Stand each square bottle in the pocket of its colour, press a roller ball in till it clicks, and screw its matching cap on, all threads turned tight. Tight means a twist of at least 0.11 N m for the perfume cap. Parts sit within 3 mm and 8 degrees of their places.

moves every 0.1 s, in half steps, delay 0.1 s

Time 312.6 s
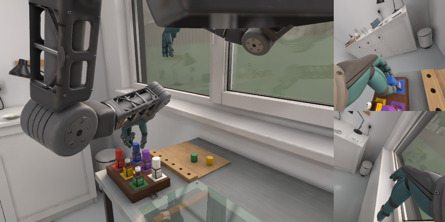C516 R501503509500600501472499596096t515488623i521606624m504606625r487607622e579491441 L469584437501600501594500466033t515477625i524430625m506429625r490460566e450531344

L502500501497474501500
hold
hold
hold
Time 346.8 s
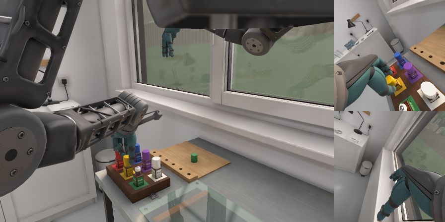C516 R501503509500600500472500596096t515488623i521606624m504606625r487607622e579491441 L465585412501600501559500419034t515478624i524429625m506429626r490460566e452525305

L502500501499474502500
hold
hold
hold
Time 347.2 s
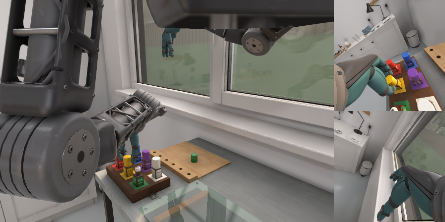C516 R500503509500600501472499596096t515488623i521606624m504606625r487607622e579491441 L465585412500600500578500437034t515478624i524429625m506429626r490460566e464528307

hold
hold
Lt500495500i500505500m500506500
L499500502
L499500502500498500500t500495500i500505500m500506500
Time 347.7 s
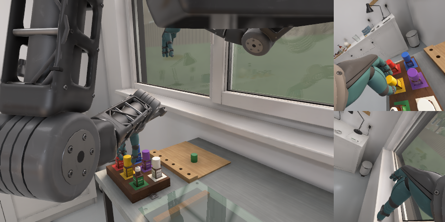C516 R501503509500600501472499596096t515488623i521606624m504606625r487607622e579491441 L465585412500600500577500437032t515477624i524430625m506430626r490460566e464528307

L500500500500502500500t500496500i500505500m500504500
L500500500500524500500t500496500
L500500500500554500500t501491498i499504499m500505498r500500499e417476485
L496500500500586500500t503472489i498513495m499515493r500500497
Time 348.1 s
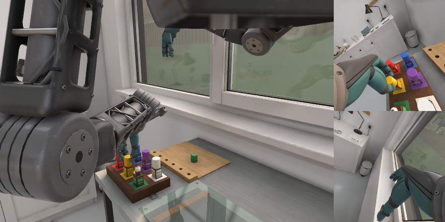C516 R501503509500600501472499596096t515488623i521606624m504606625r487607622e579491441 L465585413500600500570500429021t515472625i524437626m506435626r490460566e456526306

L497500501500610500500t505457478i497521491m499523488e326434504
L499500502500622500500t504460479r500500497
L499498502501622498500t503461480m497524488r500500497
L500498500499608497500t503464482i496515494m494521490r500500497
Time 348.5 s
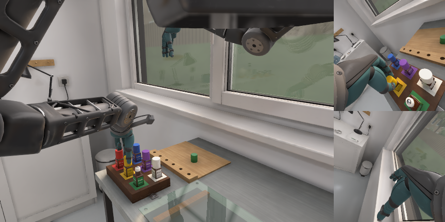C516 R500503509500600501472499596096t515488623i521606624m504606625r487607622e579491441 L465585412499600500501500400016t516469624i525440624m511436625r490460563e421511312

L498498499499592497500t502470487i497511496m495517492r500500497
L500500500499582497500t501478492i498507497m496514494r500500497
L497500501501576498500t501486496i499504499m496510496
L497498503501572498500t500490497i499502499m498508497r500499497
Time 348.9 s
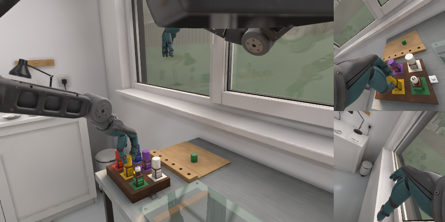C516 R501503509500600501472499596096t515488623i521606624m504606625r487607622e579491441 L465585412499600500446500416016t516469624i524439625m508436626r490460560e406499324

L499500502499570497500t500493498i499501500m499507498
L499500502498574499500t499492497i499502499m500508497
L501500503500582500500t499485496i499506499m500511496r500498500
L501500503501588498500t500474490i498512496m500515493
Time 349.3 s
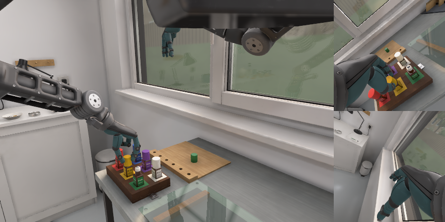C516 R500503509500600501472499596096t515488623i521606624m504606625r487607622e579491441 L465585412499600500412500453018t517470624i524438625m506436626r490459557e401493337

L504500502499598497500t502463483i497517494m499520490e520522570
L504500502498612499500t502465484i497515494r500499499
L503498503500622500500t501468486i498514495m499519491
L503500503500626500500t500471488i498512496m499518492
